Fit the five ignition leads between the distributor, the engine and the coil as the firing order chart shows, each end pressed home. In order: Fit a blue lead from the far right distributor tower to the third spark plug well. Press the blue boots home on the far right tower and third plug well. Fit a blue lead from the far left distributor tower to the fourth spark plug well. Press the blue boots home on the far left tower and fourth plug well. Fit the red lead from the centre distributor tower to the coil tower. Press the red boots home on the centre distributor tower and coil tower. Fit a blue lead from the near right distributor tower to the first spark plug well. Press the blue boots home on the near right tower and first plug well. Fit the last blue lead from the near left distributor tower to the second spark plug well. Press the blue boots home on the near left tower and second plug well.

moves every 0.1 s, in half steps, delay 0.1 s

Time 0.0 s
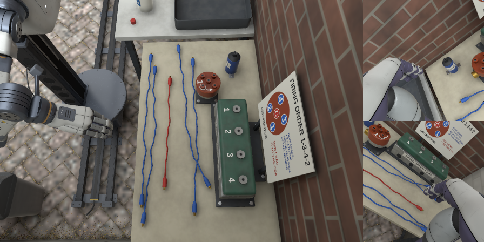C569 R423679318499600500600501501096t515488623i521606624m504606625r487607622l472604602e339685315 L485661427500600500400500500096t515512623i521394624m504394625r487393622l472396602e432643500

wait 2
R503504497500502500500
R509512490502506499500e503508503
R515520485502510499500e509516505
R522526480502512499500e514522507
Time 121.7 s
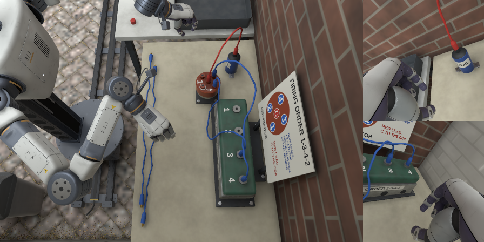C569 R477703314516597484574477436016t515525624i516568625m506543574r490541566l479539559e406688270 L493704425514599508408516464016t515475624i515431625m507457574r490460566l479461560e424673485

R463516401463476526500 L432524478538514514500
R461522401463476526500 L434528477537516515500e512484476
R460530399464476528500 L435536479537516515500e513474469
R460534400464476528500 L437544479538514512500e514458460
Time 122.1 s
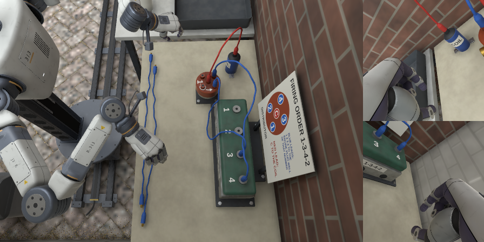C569 R468707293503592461587479456016t515525624i516569625m506543574r490541566l479539559e391684259 L479709422506594532403514478016t515476624i515431625m507457574r490460566l479461560e426669480

R460544400465476525500 L440552480538514512500e514456455
R462556399465476525500 L442560481537514515500e515458446
R463570405467476525500 L447570483537514515500e515458433
R465584411469478524500 L452584483536514513500e517466417
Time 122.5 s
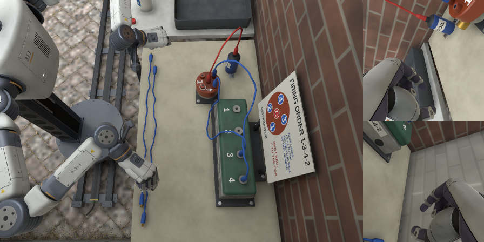C569 R460716272495580440596488476016t515525624i516569625m506543574r490541566l479539559e374682251 L467719419503583556401509491016t515476624i515431625m507457574r490460566l479461560e429661469

R468598422472482520500 L462594486535514511500e519498416
R476606436476484516500 L469598489531512511500e519536425
R483604459485488511500 L477594492524510510500e515554448
R489592474492494506500 L487582495513506505500e510552461
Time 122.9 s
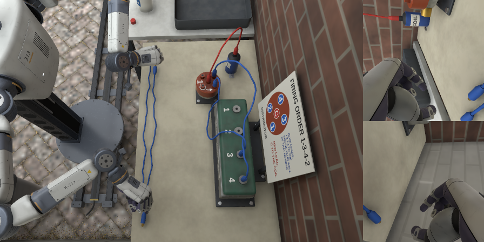C569 R454735256494566425600498490016t515525624i516569625m506543574r490541566l479539559e366683249 L459738417503568574400502502016t515476624i515431625m507457574r490460566l479461560e433665454

R495574487 L493564499505502502500
R497556493498498501500 L497548499e503540492
R499536498 L497532499e502532504
R500524500 L500520500
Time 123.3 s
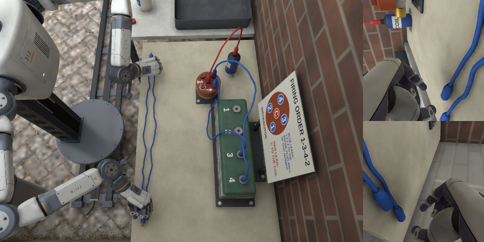C569 R452750253494564423600500493016t515525624i516569625m506543574r490541566l479539559e367686250 L457750417503565576400500504016t515476624i515431625m507457574r490460566l479461560e434673451

R501514502 L501510502
hold
R500500500
hold
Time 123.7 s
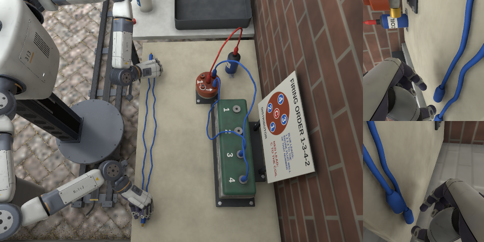C569 R453752254494564423600500493016t515525624i516569625m506543574r490541566l479539559e368687250 L458752417503565576400500504016t515476624i515431625m507457574r490460566l479461560e434674451

hold
R500504500502502499500 L500504500
R499512498 L500510500
R499518498501502502500 L497518499503500501500
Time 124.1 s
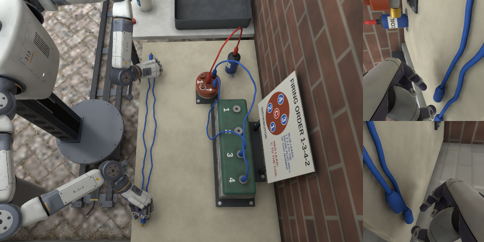C569 R453752253494565424600499492016t515525624i516569625m506543574r490541566l479539559e368687250 L457752417503565576400500504016t515476624i515431625m507457574r490460566l479461560e434675451

R499522498 L499522498
R500522500 L500520500
R500522500 L500518500
R501516502 L500514500
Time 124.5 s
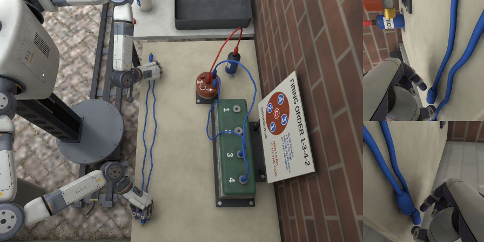C569 R452757253493565424600500491016t515525624i516569625m506543574r490541566l479539559e369689251 L457756417503564577400500504016t515476624i515431625m507457574r490460566l479461560e434678449

R500510500 L500510500
L501508502
Ri499501500
hold
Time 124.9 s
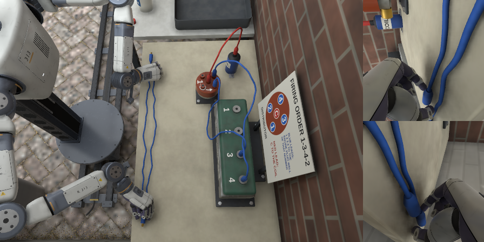C569 R452758253493565424600500491016t515525624i515569625m506543574r490541566l479539559e369689251 L457757416503564577400500504016t512475624i515431625m507457574r490460566l479461560e434679449

Lt505501500
hold
R502500499t501499501 L500502504t506501500
R502496499 L502498504t507500501
Rt501504500i500495500 L501496502t504497501i500504500
R500496500t500506500 Lt502497501
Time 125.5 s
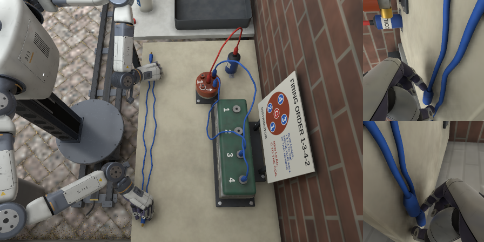C569 R452758253493565424600500491016t515525625i515569625m506543574r490541566l479539559e369689251 L457757417502564577400499504016t514475624i515432625m507457574r490460566l479461560e434678449

Rt500506500i500495500 Lt501495500i500504500
Rt500505500i501494500 L501500502t501494500i500504500
Rt500505500i501495500 Lt501494500i500504500
Rt500505500i501494500 Lt501495500i500504500
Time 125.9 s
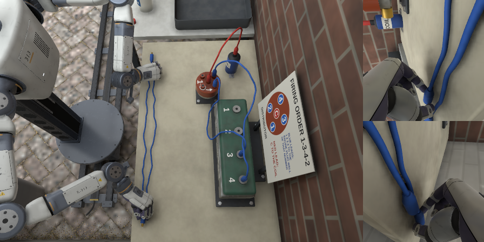C569 R452758253493565424600500491006t515532625i516562626m506543574r490541566l479539559e369689251 L457757417503564577400500504009t514471625i515437625m507457574r490460566l479461560e434678449

Rt500501499i500498499 Lt501494500i501504500
Rt501511496i501488496m500500498r500500499l500500499 Lt501494499i501505500
Rt502521492i503478491m500500497r500500497l500500497 Lt501498499i500501500
Rt503528488i505473488 Lt502487496i501512496m500500499r500500499l500500499
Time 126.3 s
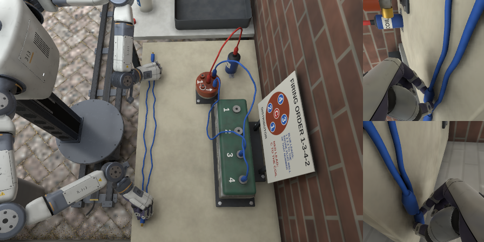C569 R452758253493565424600500491004t515533624i516560625m506544573r490541565l479540558e369689251 L457757417503564577400500504005t514468625i516439626m507457574r490460566l479461560e434678449

Rm500500497r500500497 Lt503477492i503522491m500500497r500500497l500500497
Rt504528489m500500497r500500497l501501498 Lt504469488i505528487
R501494502t504527489m500500497l501501498 L501494497m500500497r500500497
R500480506m500500497r500500497l500501498 L500480494m500500497r500500497l501500498
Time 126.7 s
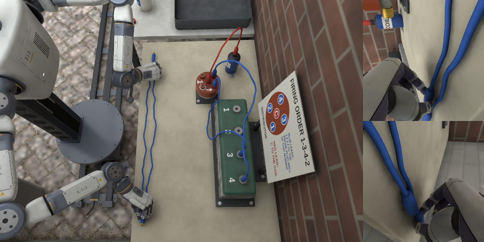C569 R452757253493565424600500491003t515534624i516560625m506544569r490541561l479540555e369689251 L457756417503564577400500504001t513465624i516441625m507456571r491460563l479461557e434678450

R504460514502502499500 L502460488495498498500m500500497l501499498
R506440519506502498500m500500497r500501497l500500498e497494499 L502442484488492492500m500500497r500500497l501499498e500466506
R512420530511502495500e497478497 L503428481480484484500m500500497r500500497l500500498e496462510
R520404537519504494500m500500497r500501498l500501498e501470497 L506420478474478480500e495464515
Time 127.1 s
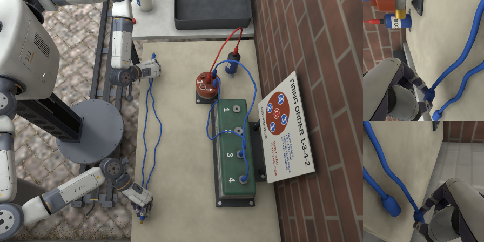C569 R454746257493568427600499490003t515534624i516560625m506544566r490541558l479541553e368686250 L458746414502569572400505498001t512465624i517441625m507456567r491460560l479460554e434672451

R532398545527506491500 L509420479469476478500m500500497r499499497l500500498e496454510
R542396554533508491500m500501497r500501498l500501498 L510424478468474476500e494442507
R551400561538508488500 L512426478468474474500e490428498
R559408564542510487500 L514432477466474475500t507472488m500499498r500499499l500499499e486422493
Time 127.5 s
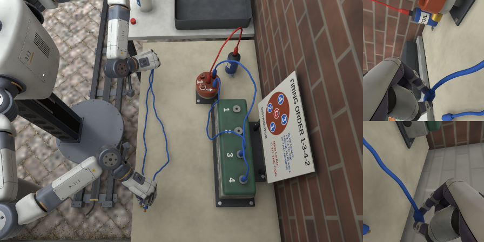C569 R462726268495582443599495485003t515534624i516560625m506545563r490542556l478542551e373682251 L460731409504583555404519478001t511465624i517441625m507456564r490459557l479460552e432661452

R565418568544510486500 L517436478466474475500e486436497
R570426570547510487500 L519440479466472475500e489456505
R576434573548508486500 L522444480466472475500t507475490i503524489r500499499l500499499e488458498
R577444572548510485500 L524448479467474473500t505487495i501512495e488462498
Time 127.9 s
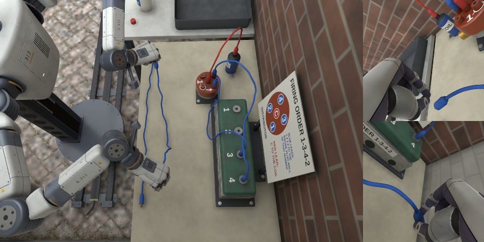C569 R476711284501596473597492476004t515534624i516560625m506545563r490542556l478542551e385681255 L464719403511593535415527455000t512457622i518450622m507455563r490459557l478459551e430650452

R580454573548510485500 L525450477467474473500t506484493i502514493r500498499e492478501
R566468559538508487500 L522462480472478479500t503502503i499497503m499501511r500502510l501503509e497494503
R537484532520504492500 Lt503501503
L504496498t503500502i499499502
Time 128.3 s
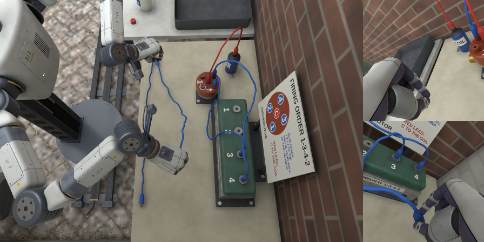C569 R489704297508600498594492468004t515534624i516560625m506545563r490542556l478542551e395682261 L468711399521596520427529438000t512459624i516447625m506457571r490460563l479461558e429647452

Lt503496499i501504499l500500502
R497500499 L499500498500500500500t503484494i503516494m500500499r500499498l500499498
R501500502 L500500500t504478491i504521490m500500497r500500497l501500497
Lt502488495i501512495r500500497l501500497
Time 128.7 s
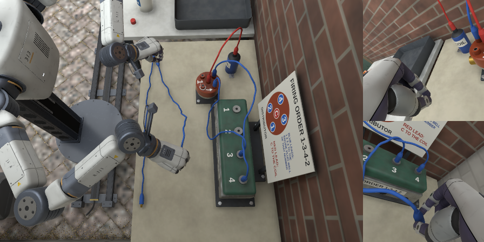C569 R489704297509600498594491468004t515534624i516560625m506545563r490542556l478542551e395682261 L468711399521596520427529438000t513457624i517448625m506456572r490460564l479461558e429647452

Lt502497499i500503499m500500497r500500497l501500497
Lm500500497r500500497
Lt502497498i501502499
R503498497 L500508504503502503500t501501499i500499500m500500499
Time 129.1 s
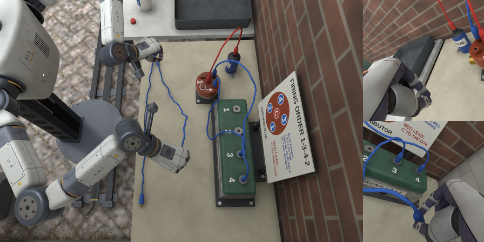C569 R489704297509600498594491468004t515534624i516560625m506545563r490542556l478542551e395682261 L468711399521596520427529438000t514458624i517447626m506456569r491460561l479461555e429647452

R507496495 L499516509507502506500t501510500i499490501m500500503r500500502l500500502
R512494493t505527489r499501500 L497526514511504511500t501517501i498483501m500500505r500500504
R518492490 L499532518515506515500t501516501i499484500m500500502
R521490487 L499536518519508520500m500500502r499499503l500500502
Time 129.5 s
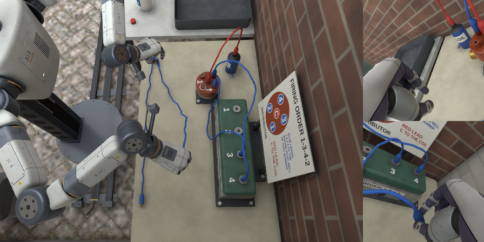C569 R492703295509600498594491468004t515534624i516560625m506545563r490543556l478542551e396682262 L468716402514595526423528442013t515473624i516433626m506456572r491460564l479461557e429649452

R524490486 L498536516521508524500i499496500m500500502r500500502
R525490483 L498536516523510525500i499499500r500500502l500500502
R525490483 L499534513523510525500r500500501
R525488483 L499534513523510525500
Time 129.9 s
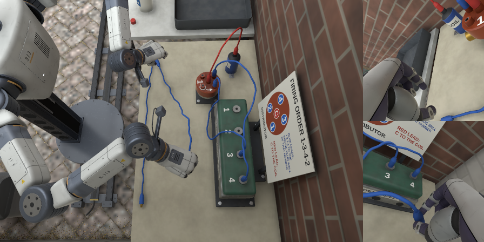C569 R497701292509600498594491468004t515534624i516560625m506545563r490543556l478542551e399681264 L467723406501591541415522452019t515477624i515429626m506456574r490460566l479461559e431652449

R525486483 L499534513523510525500e504512474
R525488483 L498536512523510525500t500499500
R524488486 L498536512523510525500
R525488483 L498538512523510525500
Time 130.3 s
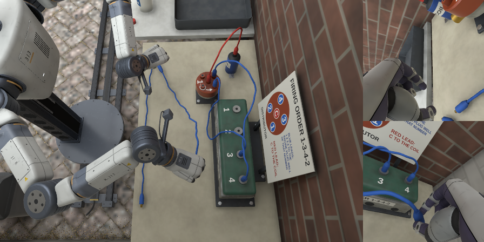C569 R502699289509600498594491468004t515534624i516560625m506545563r490543556l478542551e402680266 L466730409488582556409513461018t515476625i515429626m506456574r490460566l479461559e432655445

R526488485 L501538513523510525500
R524490486 L498540512523508523500
R521492487 L498540512521508519500
R517492489 L496536512515506515500
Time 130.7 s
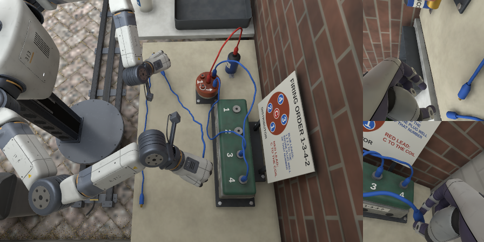C569 R507697286509600498594491468004t515534624i516560625m506545563r490543556l478542551e405679269 L465737412479570569405504468018t515476625i515429626m506456574r490460566l479461559e433661440

R513492490 L498532512512506512500
R508494494 L499526509
R506496498 L498520505503502503500
L497510503
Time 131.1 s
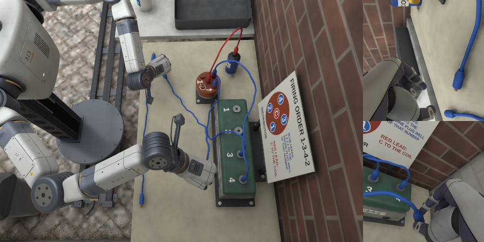C569 R509696284509600498594491468004t515534624i516560625m506545563r490543556l478542551e407678270 L465742414477564573404500470018t515476625i515429626m506456574r490460566l479461559e433665438

R502500499 L498504501
hold
hold
L512512493500484500500e503542497
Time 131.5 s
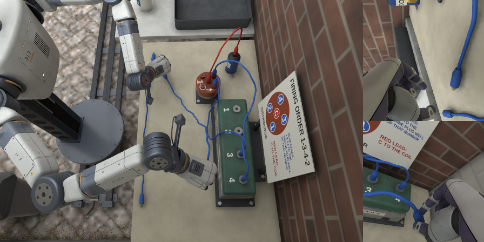C569 R509696284509600498594491468004t515534624i516560625m506545563r490543556l478542551e407678270 L465743414477564573404500470018t515476624i515429626m506456574r490460566l479461559e433665438

L524524486500468500500e504578483
L526544485500462500500e498600475
L521552487500470500500e492592475
L510554494500482500500e491578478
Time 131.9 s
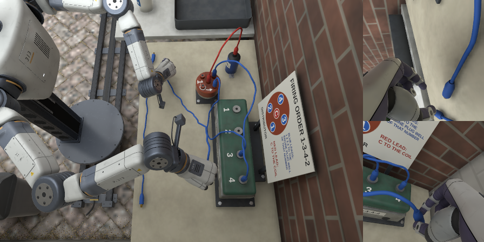C569 R509696284509600498594491468004t515534624i516560625m506545563r490543556l478542551e407678270 L469750411462564566413500450018t515476624i515429626m506456574r490460566l479461559e433683434

L504546498e491556489
L500534500e493538499
L500524500e496526500
L500512500
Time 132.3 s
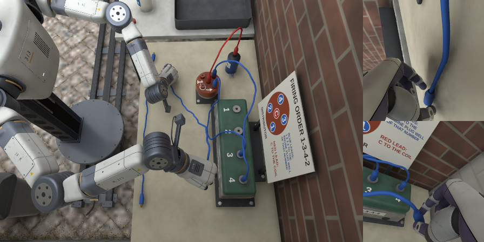C569 R509696284509600498594491468004t515534624i516560625m506545563r490543556l478542551e407678270 L469758411460564565415500447018t514476624i515429626m506456574r490460566l479461559e431692433

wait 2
Li501501500
Lt502500500
L500502500
L500498500i501502500
L500496500t501495500i500506500
hold
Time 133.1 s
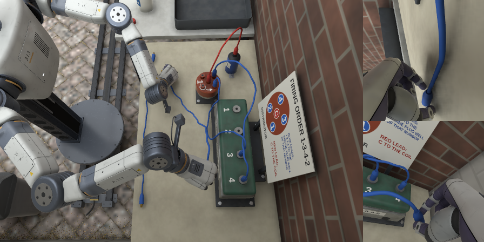C569 R509696284509600498594491468004t515534624i516560625m506545563r490543556l478542551e407678270 L469758411460564565415500448017t515476624i515430626m506456574r490460566l479461559e431692433

Lt500495500i500506500
Lt500496500i501507500
Lt500496500i501507500
Lt500496500i501507500
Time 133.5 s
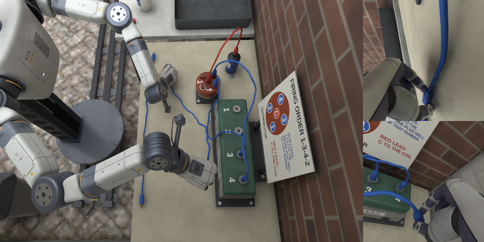C569 R509696284509600498594491468004t515534624i516560625m506545563r490543556l478542551e407678270 L469757411460564565415500448007t515470624i516438626m506456574r490460566l479461559e431692433

Lt500499500i500504499
Lt501489496i502513495m500500498r500500498l500500499
Lt502478492i504522490m500500497r500500497l500500497
Lt503471488i505527487
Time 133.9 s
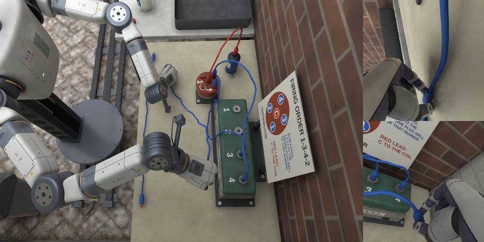C569 R509696284509600498594491468004t515534624i516560625m506545563r490543556l478542551e407678270 L469757411460564565415500448005t515469624i516442626m506456573r490460565l479461559e431692433

R500498504 L501492497m500500497r500500497e502488495
R502494510t506527489 L501482493m500500497r500500497l501499498e503476497
R504490520503500501500 L507458491495498493500t505472489m500500497l501499498e508458499
R507486532504502500500 L508438488489494485500m500500497r500500497l501499498e509448511
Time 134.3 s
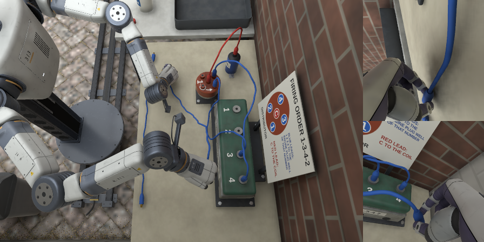C569 R509695285509600498594491468004t516534624i516560625m506545563r490543556l478542551e408678271 L469755410460565565415500448004t514468624i517442625m506456569r490460561l479460555e432687432

R509486544507502497500 L511424485484488476500m500500497l500500498e507436521
R514488555511502495500 L510420483477486471500m500500497r500499497l500500498e508438525
R520492559516502496500t502527489 L513418484473484466500e505434533
R526496563519504494500 L513420484471482462500m500500497r500499498l500499498e501422528
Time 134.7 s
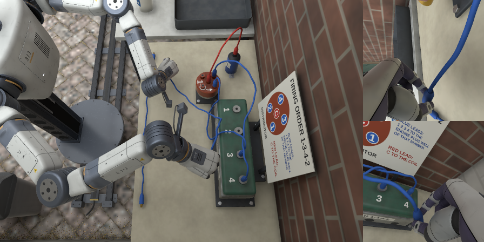C569 R512693295511599504594492466003t519534624i516560625m506545563r490543556l478542551e412677275 L472740406468579553420508441004t515468624i516442625m506456566r490459558l479460553e434674438

R529500564521504493500 L513424484471480462500e497424523
R531506563523506493500 L512430482471480462500e495440524
R532508560525506492500 L512432482471482460500m500499499r499499499l500499499e496460532
R534512562525506492500 L515438483471482460500e496472532
